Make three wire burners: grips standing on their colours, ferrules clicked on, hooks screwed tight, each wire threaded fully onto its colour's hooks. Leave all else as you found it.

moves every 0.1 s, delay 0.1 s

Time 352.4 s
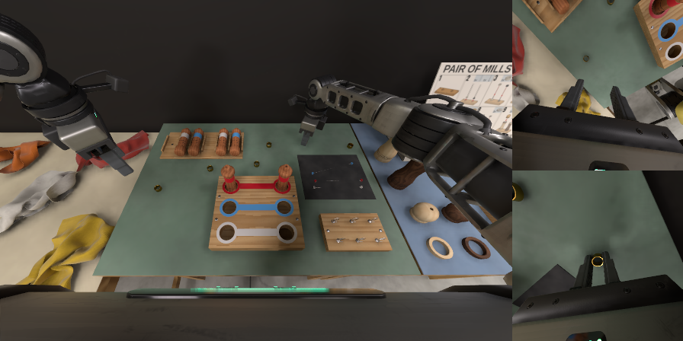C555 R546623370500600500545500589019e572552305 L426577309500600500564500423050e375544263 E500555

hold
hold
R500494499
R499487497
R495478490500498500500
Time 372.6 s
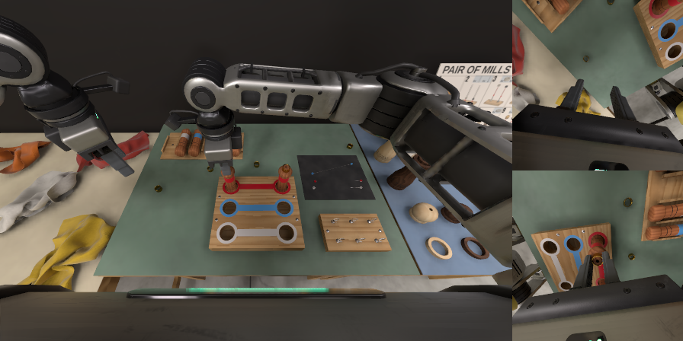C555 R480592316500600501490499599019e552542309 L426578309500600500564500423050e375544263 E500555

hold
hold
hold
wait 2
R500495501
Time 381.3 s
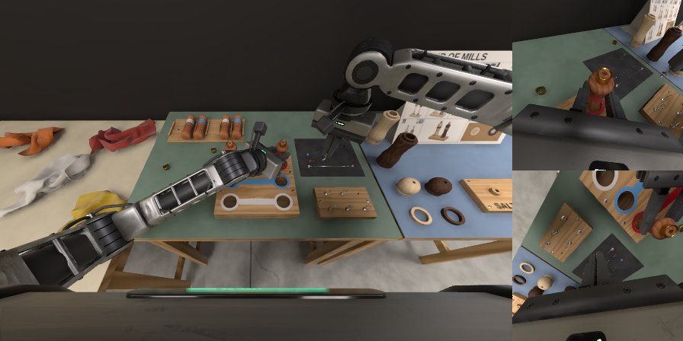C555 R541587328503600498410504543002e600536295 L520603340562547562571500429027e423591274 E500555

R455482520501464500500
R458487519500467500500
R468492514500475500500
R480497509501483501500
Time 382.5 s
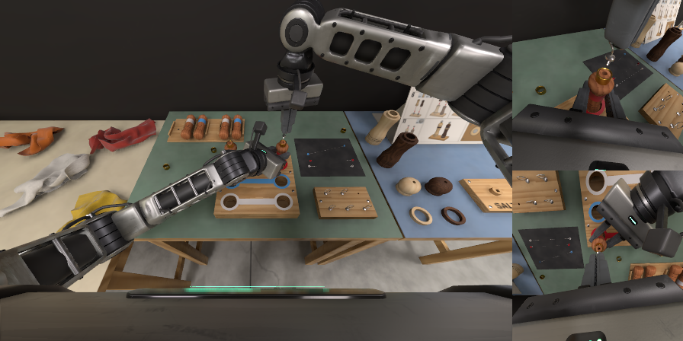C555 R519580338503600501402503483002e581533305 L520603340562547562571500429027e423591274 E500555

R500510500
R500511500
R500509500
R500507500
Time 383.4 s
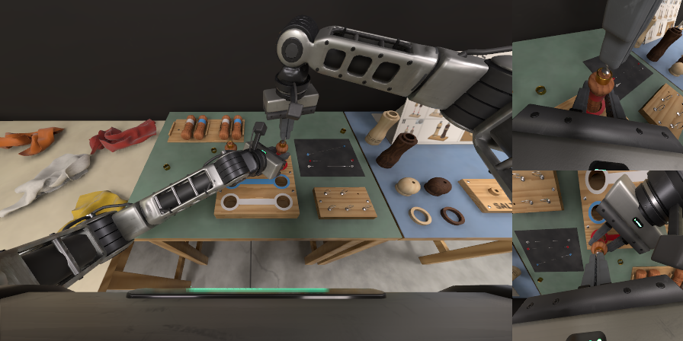C555 R519585338504600500401504486002e581536306 L520603340562547562571500429027e423591274 E500555

R500503500500561500500e499504500
R500503500501562500500
R500503500501562500500
R500503500500562500500e502504499
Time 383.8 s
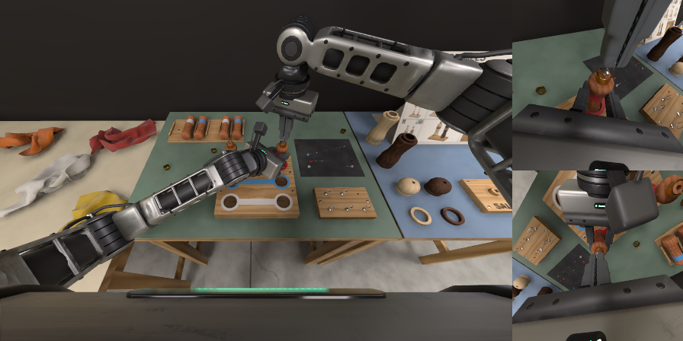C555 R518585338503600498426504567002e580538305 L520603340562547563571500429027e423591274 E500555

R500503501500562500500
R501503501500561500500
R501503500500561500500
R501503500500562500500
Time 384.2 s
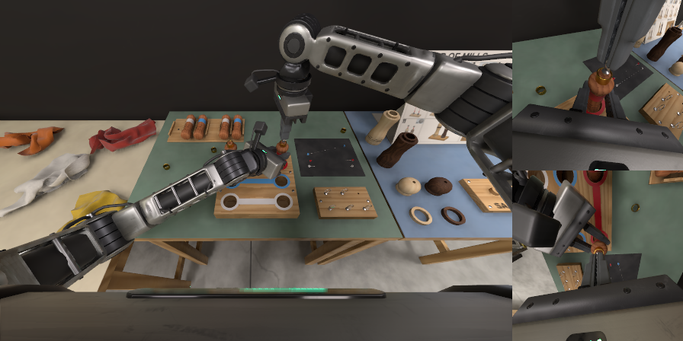C555 R518585338500600496506504600002e581539305 L520603340562547563571501429027e423591274 E500555

R500503500500562500500e504503498
R500503500500562499500
R501503500500562499500
R501503500500557500525
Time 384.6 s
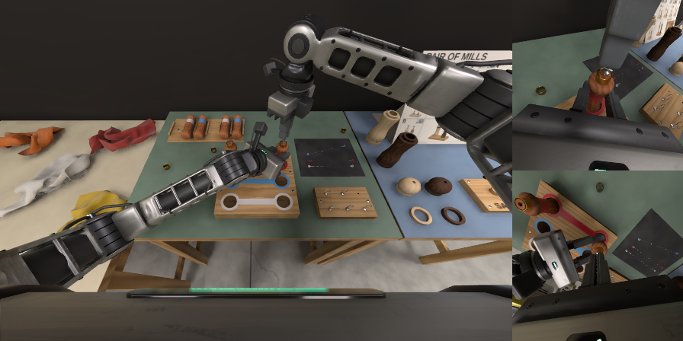C555 R518585338497600498582504557002e582540304 L520603340562547563571501429027e423591274 E500555

R501502500500536500500
R500500500500510500500
R500498500500478499500
R500498500500453499500e498492502
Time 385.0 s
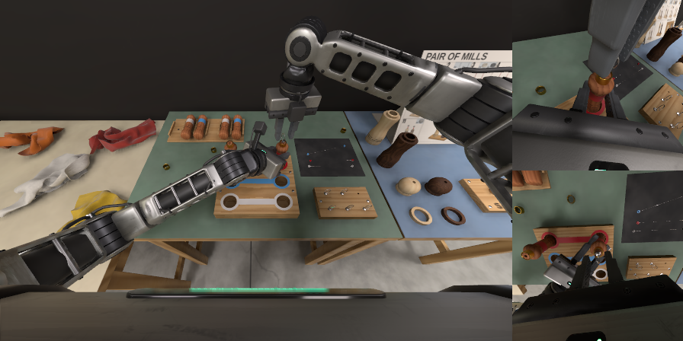C555 R518585338497600499597504523027e582541304 L520603340562547562571500429027e423591274 E500555

R501499500501441499500
R500500500501439499500
R500501500501439499500
R500500500501439499500
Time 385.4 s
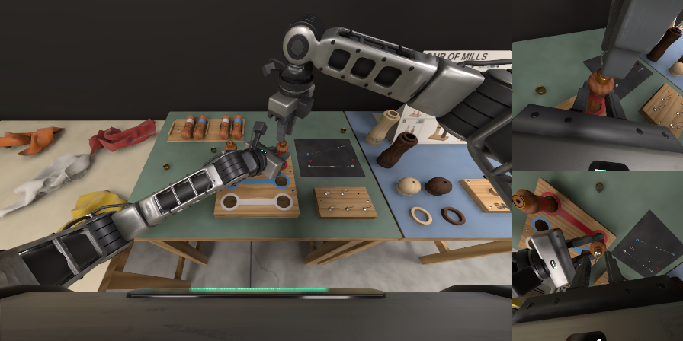C555 R518585338499600498556502583027e582539305 L520603340562547562571500429027e423591274 E500555

R500500500502439500500e502494500
R500500500502439501500
R500499500501439501500
R500500500501439500500
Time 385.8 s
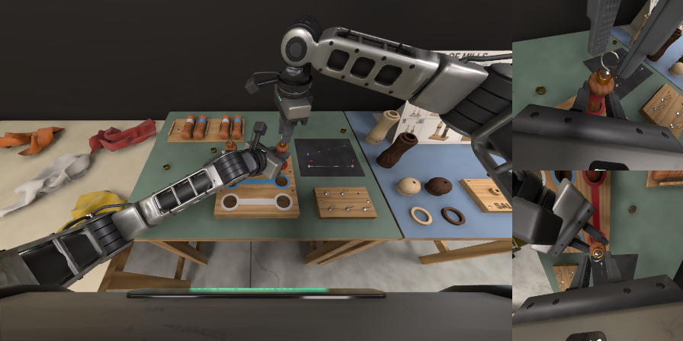C555 R518585338500600501460499592027e582537305 L520603340562547562571500429027e423591274 E500555

R500500501501440501500
R500500500501440501500e503497499
R500500500500439501500
R500500499500443501474
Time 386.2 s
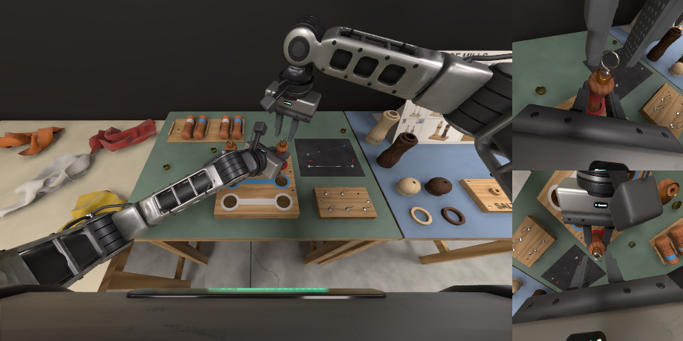C555 R518585338498600501404498526027e583537304 L520603340562547562571500429027e423591274 E500555

R499500500500464501500
R500500500500486501500
hold
R500501500500505500500
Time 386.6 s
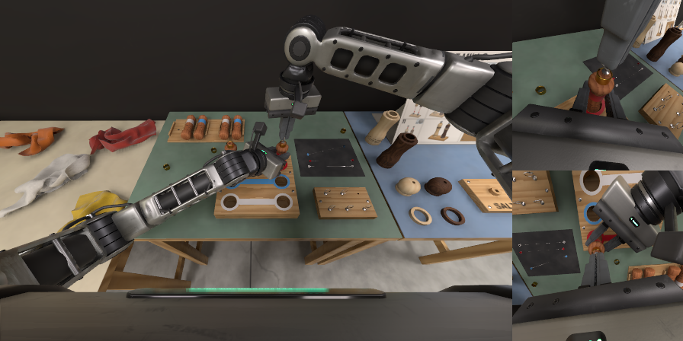C555 R518585338496600499402496482002e583537304 L520603340562547562571500429027e423591274 E500555

R500502500500526500500
R500503501500547500500e500501500
R500503501500559500500
R501503501500562499500
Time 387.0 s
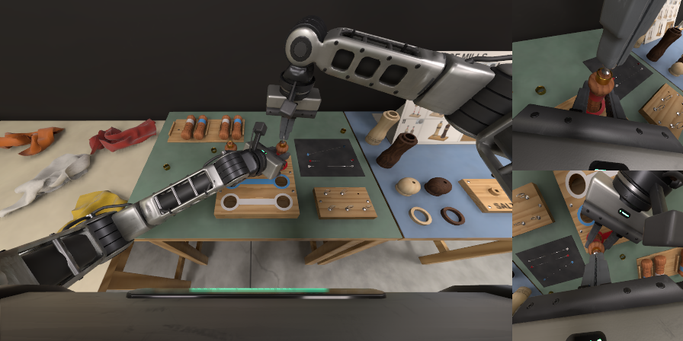C555 R518585338496600501404496528002e584537304 L520603340562547562571500429027e423591274 E500555

R501503501500562499500
R501503501500561500500e500500500
R501503500500561500500
R501503500500562500500
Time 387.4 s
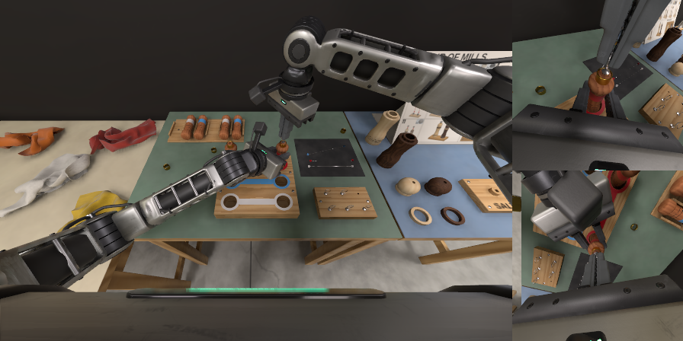C555 R518585338498600504462496592002e583537304 L520603340562547562571500429027e423591274 E500555

R501503500500562500500
R501503500500562500500
R501503499499561500500
R501503499499561500500e496504501
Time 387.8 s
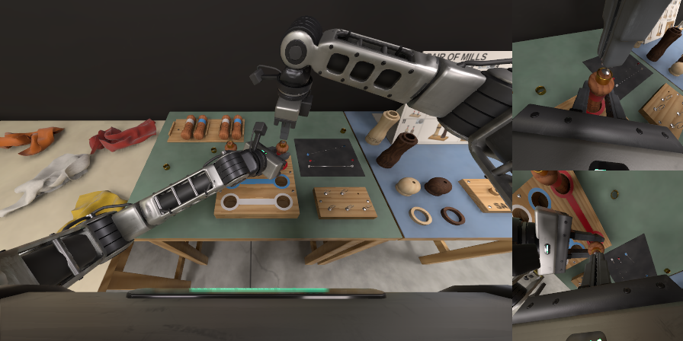C555 R518585338502600504549496587002e581540305 L520603340562547563571500429027e423591274 E500555

R501503499500562500500
R501503499500558500525
R500502499500537500500
R500500500500514500500
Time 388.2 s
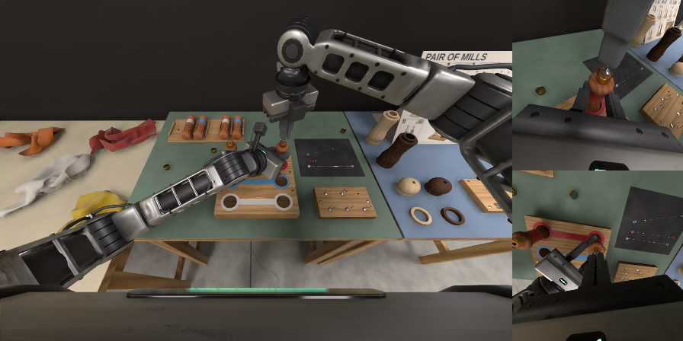C555 R519586338504600501597496522022e580542305 L520603340562547563571500429027e423591274 E500555

hold
hold
hold
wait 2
R500500500500475501500
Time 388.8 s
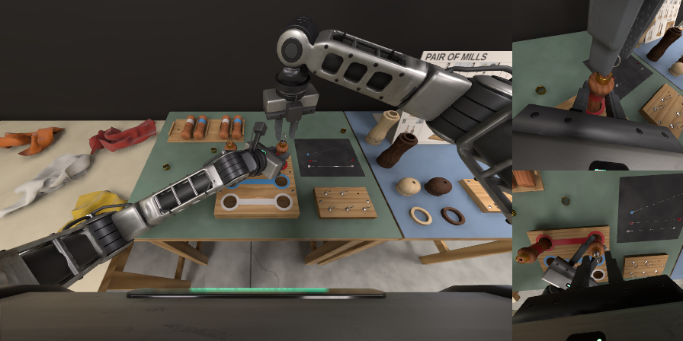C555 R519585338504600501598496517027e580541305 L520603340562547562571500429027e423591274 E500555

R500500500499450501500e505495499
R499500500499440501500
R499500500499440501500
R500500500499439501500
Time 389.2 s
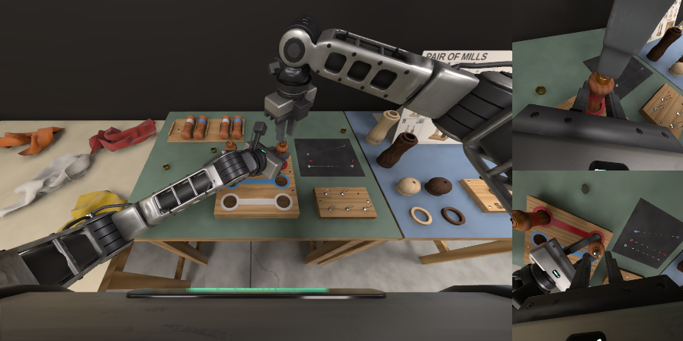C555 R518585338502600502565498576027e581540305 L520603340562547562571500429027e423591274 E500555

R500500500498439500500
R500500499498439500500e500493501
R499500499498439500500
R500500500499439500500
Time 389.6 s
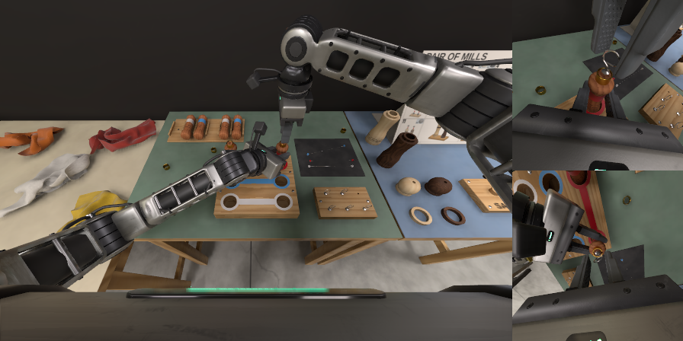C555 R518585338500600500481500598027e582538305 L520603340562547562571500429027e423591274 E500555

R500500500499439499500
R501500500499439499500
R501500500499439499500
R501500500500439499500e499495501
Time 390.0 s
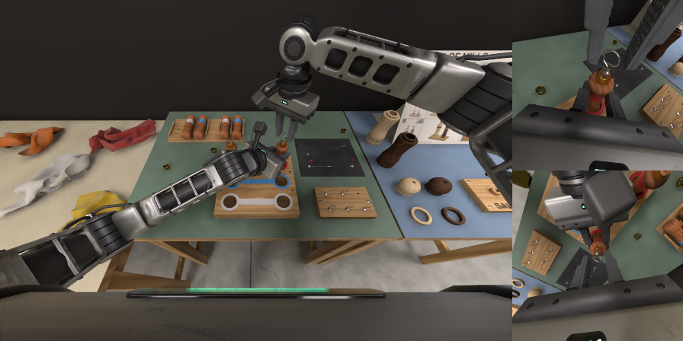C555 R519585338502600499412502547027e581537305 L520603340562547562571500429027e423591274 E500555

R500500500500443499474
R500500500500464499500
hold
hold
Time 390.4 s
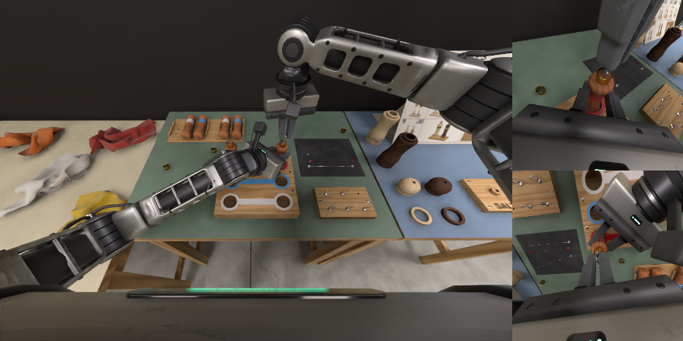C555 R519585338504600501402504483002e581536305 L520603340562547562571500429027e423591274 E500555

R500500500500504500500
R500501500500525500500
R500502500500548500500e500500500
R500503500500559500500
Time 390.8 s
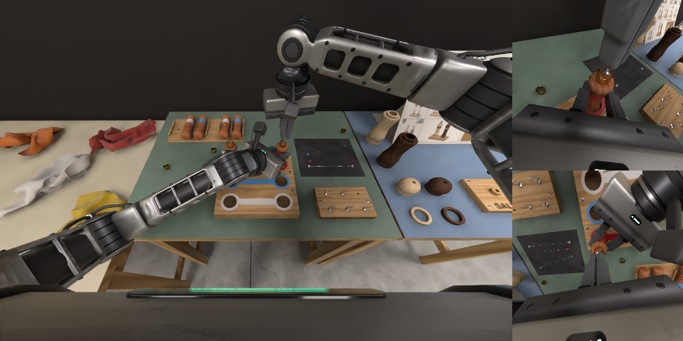C555 R519585338504600500400504507002e581536305 L520603340562547562571500429027e423591274 E500555

R500503500500561500500
R500503500500561500500
R500503500500561500500
R500503500500562500500
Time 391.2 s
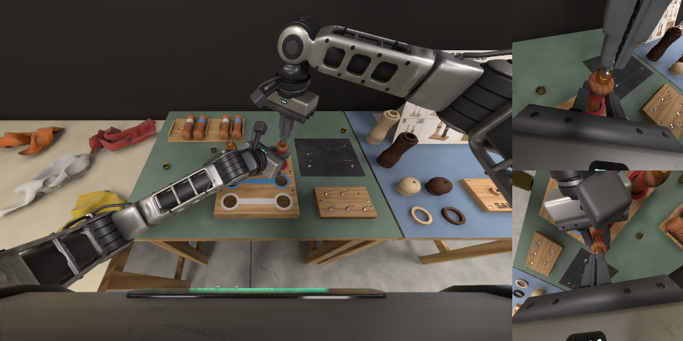C555 R518585338502600497442504582002e580538305 L520603340562547562571500429027e423591274 E500555

R500503500500562500500e502502499
R500503500500562500500
R500503500500561500500
R500503500500561500500
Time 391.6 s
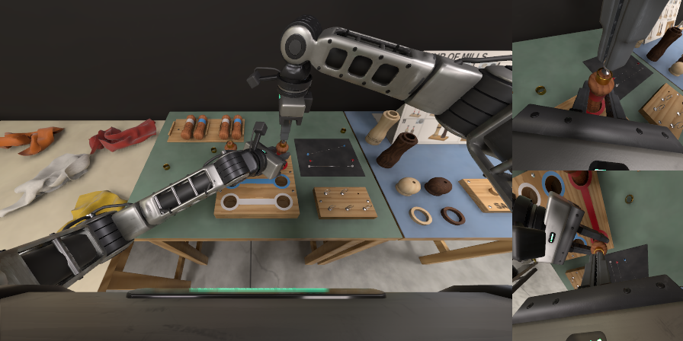C555 R518585338499600497529504596002e581539305 L520603340562547563571500429027e423591274 E500555

R500503501500561500500
R500503501500562500500
R500503500500558500525e503504498
R500501500500536500500
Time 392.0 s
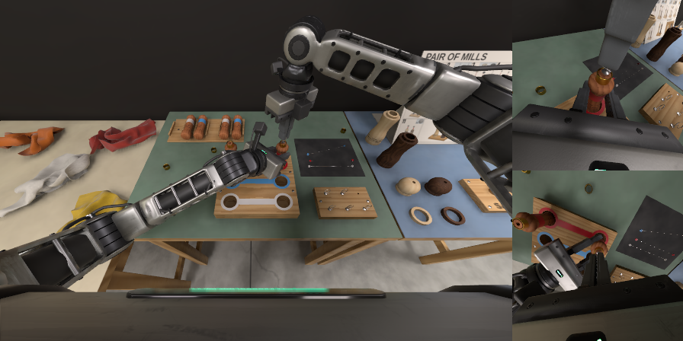C555 R518585338497600499593504538003e582541304 L520603340562547563571500429027e423591274 E500555

R500499500500509500500
R500498500500478500500
R501499500500453499500
R501500500501441499500
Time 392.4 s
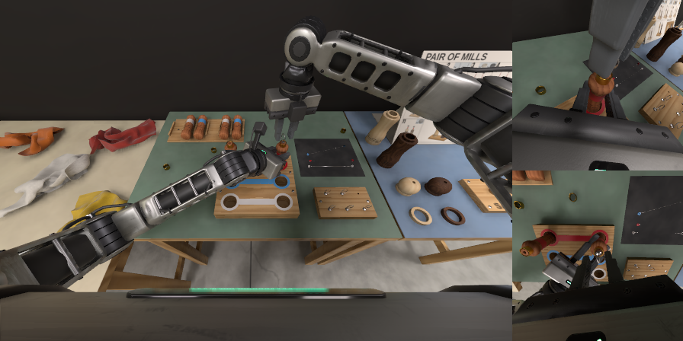C555 R518585338497600499592503540027e582541304 L520603340562547562571500429027e423591274 E500555

R500500500501439499500e498493502
R500500500501439499500
R500499500502439499500
R500500500502439500500
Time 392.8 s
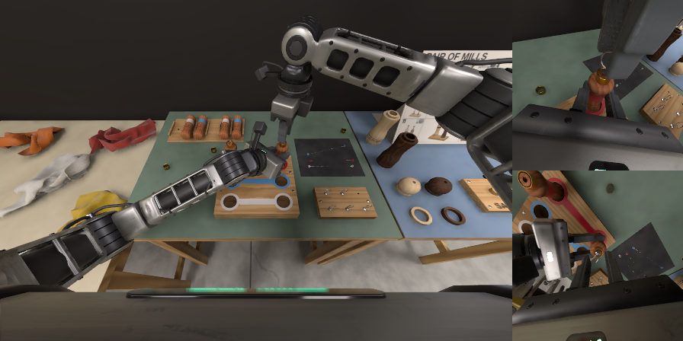C555 R518585338500600499526501597027e581538305 L520603340562547562571500429027e423591274 E500555

R500500500501439500500
R500500501501439500500e502494500
R500500501501439501500
R500500500501439501500
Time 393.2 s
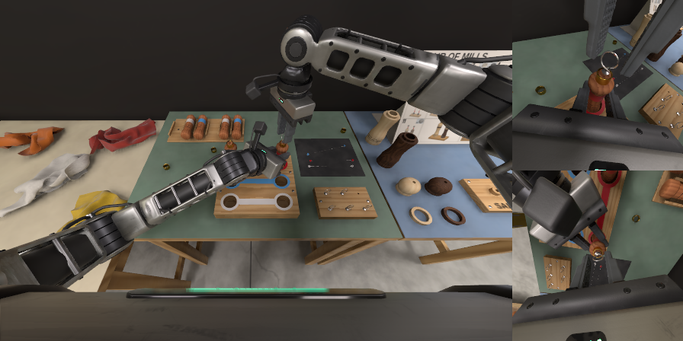C555 R518585338500600501440499580027e582537305 L520603340562547562571500429027e423591274 E500555

R500501499501440501500
R500500500500440502500
R500500500500443502474
R499500500500464501500
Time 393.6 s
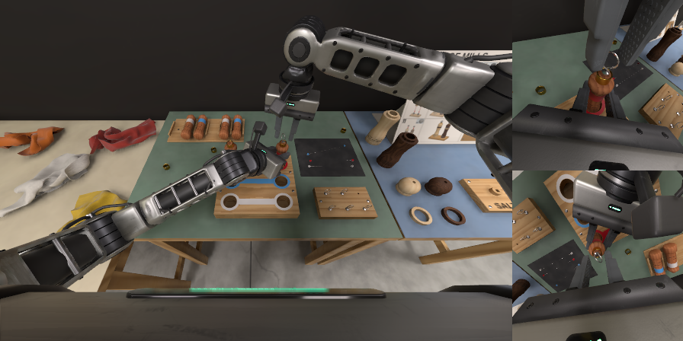C555 R518585338497600500400497505027e583537304 L520603340562547562571500429027e423591274 E500555

R499500499500486500500e501495500
R500500500
hold
hold
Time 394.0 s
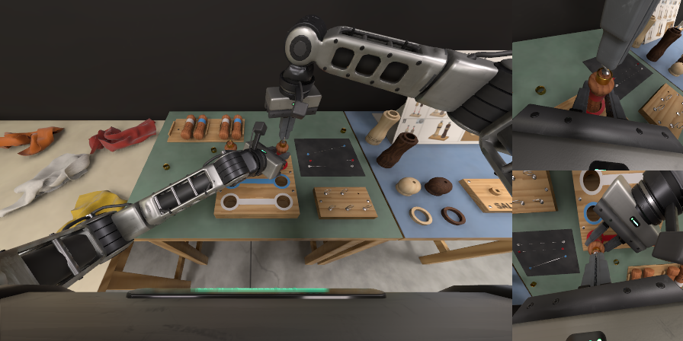C555 R518585338496600499402496482002e583536304 L520603340562547562571500429027e423591274 E500555

R500501500500525500500
R500503500500550500500
R500503500500560500500
R501503501500561500500
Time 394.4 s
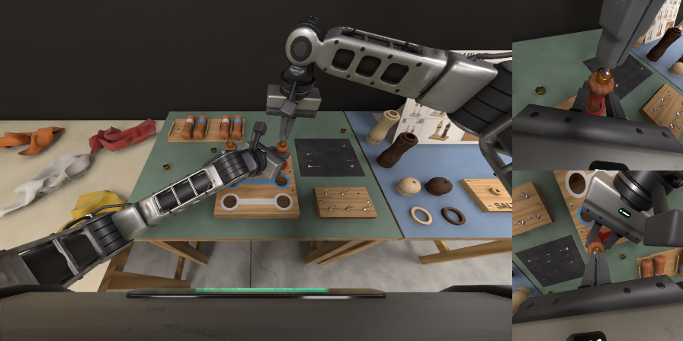C555 R518585338496600501404496528002e584537304 L520603340562547563571500429027e423591274 E500555

R501503501500562500500
R501503500500562500500e497502501
R501503500499561500500
R501503500499561500500
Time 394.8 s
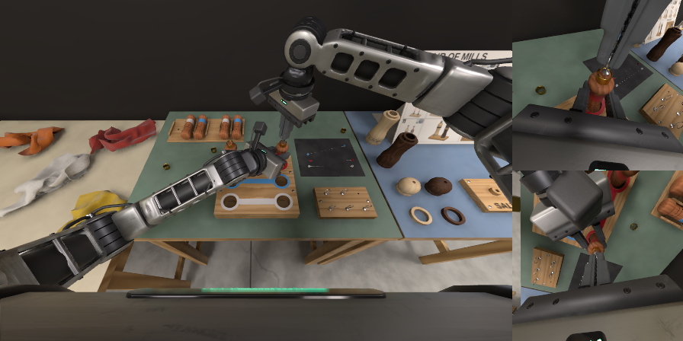C555 R518585338498600504463496593002e583538304 L520603340562547563571500429027e423591274 E500555

R501503500500561500500
R501503500500561500500e497502501
R501503499500561500500
R501503499499562500500
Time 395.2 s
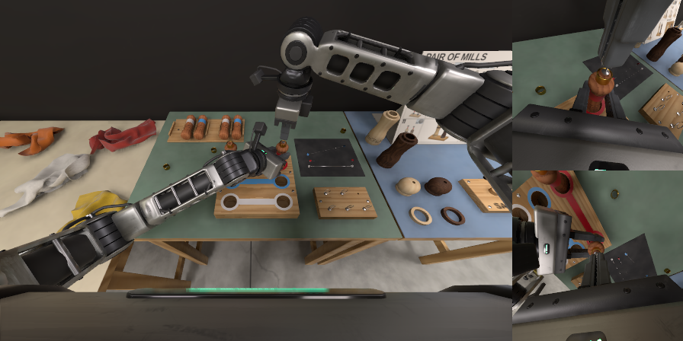C555 R519585338502600504549496587002e582539305 L520603340562547563571500429027e423591274 E500555

R500503499499562500500
R500503499500557500525
R500501500500536500500
R500499500500510500500
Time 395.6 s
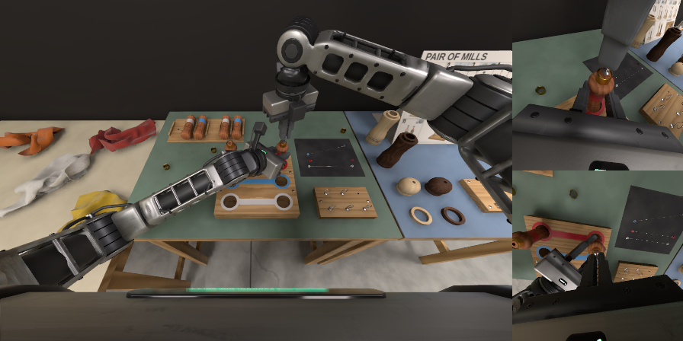C555 R519586338504600501596496529020e580541305 L520603340562547562571500429027e423591274 E500555

R500498500500477501500
R499499500500452501500e505494499
R499500500499441501500
R500500500498440501500
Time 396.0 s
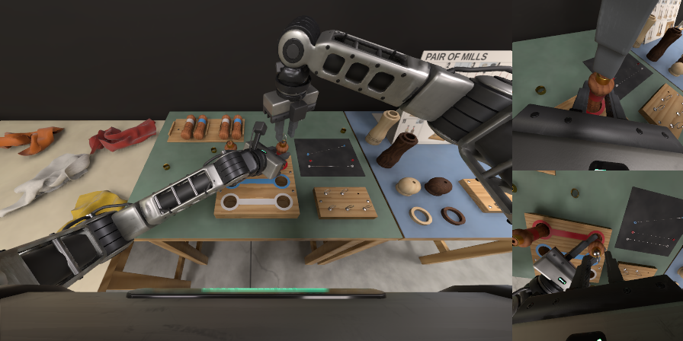C555 R518585338503600502580497559027e581540305 L520603340562547562571500429027e423591274 E500555

R500500500498439501500
R500500500499439501500
R500500500499439500500e500494501
R500500500498439500500
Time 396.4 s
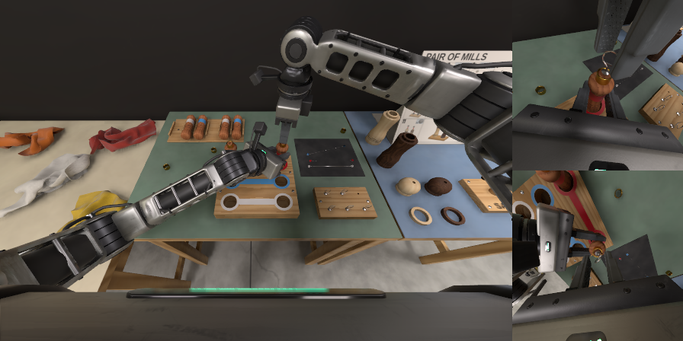C555 R518586338500600501504499600027e582539305 L520603340562547562571500429027e423591274 E500555

R500499500498439500500
R500500499499439499500
R500500500500439499500
R500500500499439499500e499494501
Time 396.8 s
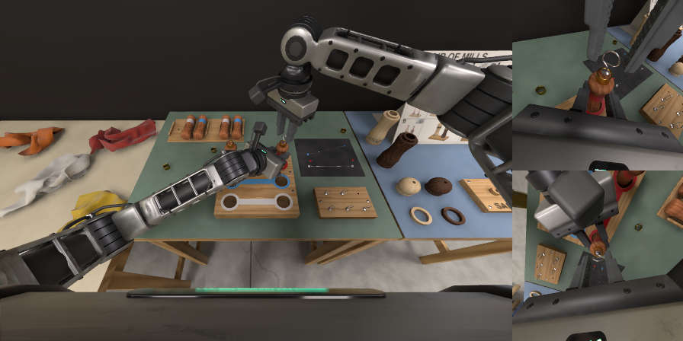C555 R518585338502600499424502565027e581538305 L520603340562547562571500429027e423591274 E500555

R500500501499439499500
R500500501500443498474
R500500500500464499500
hold
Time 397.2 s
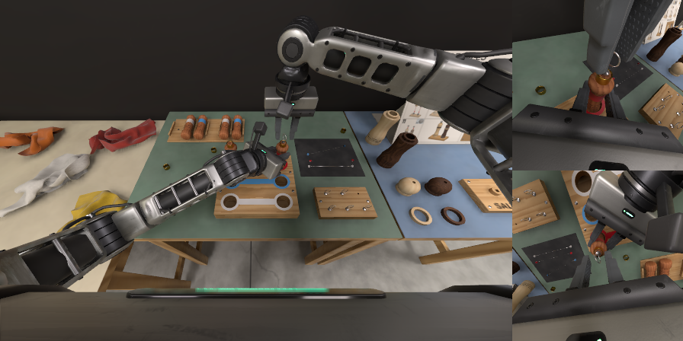C555 R518585338504600501401504487006e581536305 L520603340562547562571500429027e423591274 E500555

hold
R500500500500504500500
R500501500500525500500
R500503499500548500500e499503500
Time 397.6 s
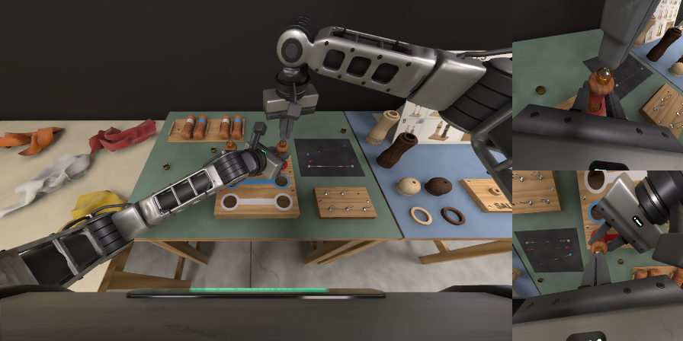C555 R519585338504600500401504489002e580536305 L520603340562547562571500429027e423591274 E500555

R500503499500559500500
R500503499500561500500
R500503500500561500500e501505499
R500503500500561500500
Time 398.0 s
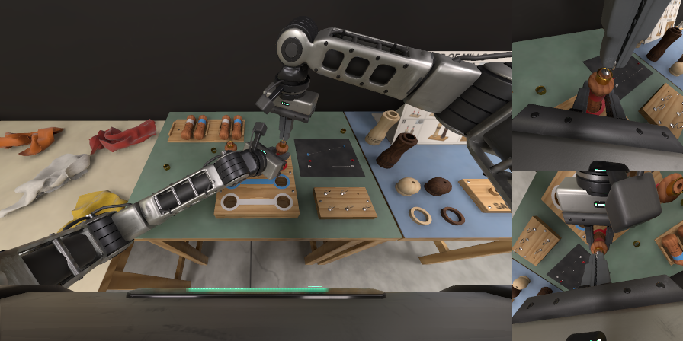C555 R518586338503600498426504567002e580538305 L520603340562547562571500429027e423591274 E500555

R500503500500562500500
R500503500500562500500e502503499
R500503500500561500500
R500503500500561500500
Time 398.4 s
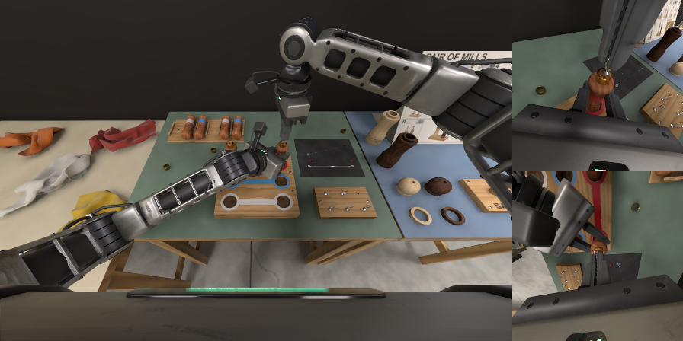C555 R518585338500600496506504600002e581539305 L520603340562547562571500429027e423591274 E500555

R500503501500562500500
R500503501500562500500
R500503501500561500500e503505498
R500503501500557500525
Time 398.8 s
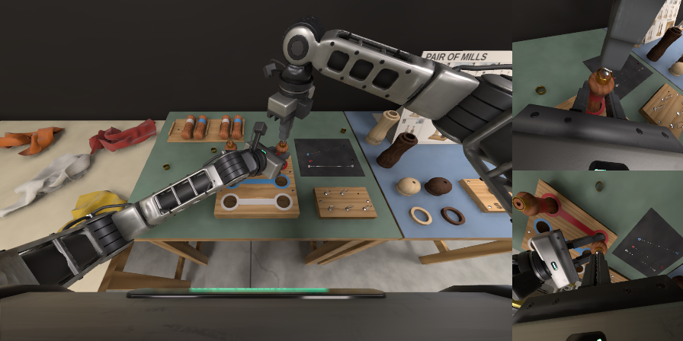C555 R518585338497600498582504557002e582541304 L520603340562547562571500429027e423591274 E500555

R500502500500537500500
R500499500
hold
hold
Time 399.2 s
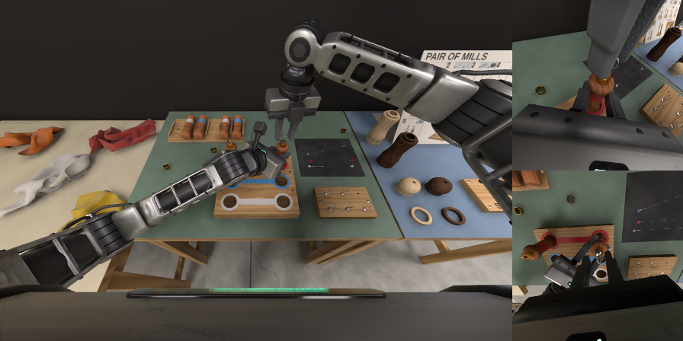C555 R518585338496600499598504517027e582542304 L520603340562547562571500429027e423591274 E500555

hold
R500499500501475499500
R501499500501450499500
R500500500500440499500e498492502
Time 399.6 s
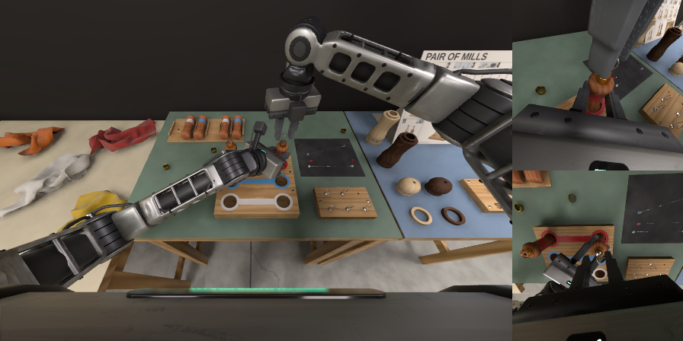C555 R518585338497600499591503540027e582541304 L520603340562547562571500429027e423591274 E500555

R500501500501440499500
R500500500501439499500
R500500500501439499500
R500500500501439500500
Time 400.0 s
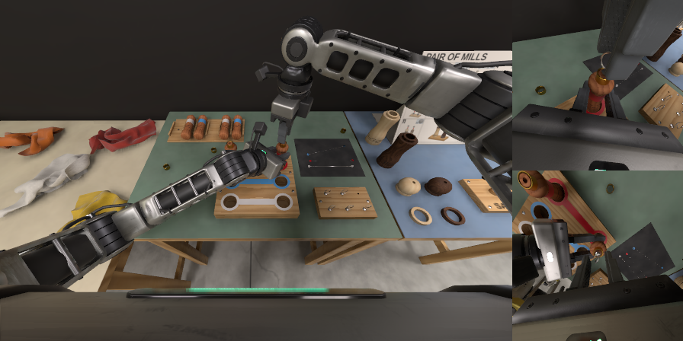C555 R518585338500600499526501597027e581539305 L520603340562547562571500429027e423591274 E500555

R500500500502439501500e502495500
R500500500502439501500
R500500500501439501500
R500500500501439501500
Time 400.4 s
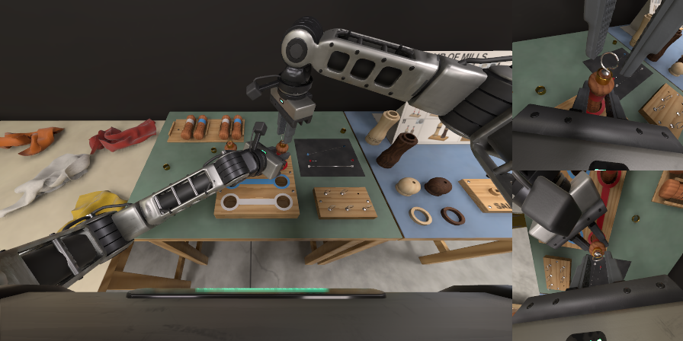C555 R518586338499600501441499580027e582538304 L520603340562547562571500429027e423591274 E500555

R500500501501439501500
R500500500501439501500e501497500
R500500500500444501474
R500500500500464501500
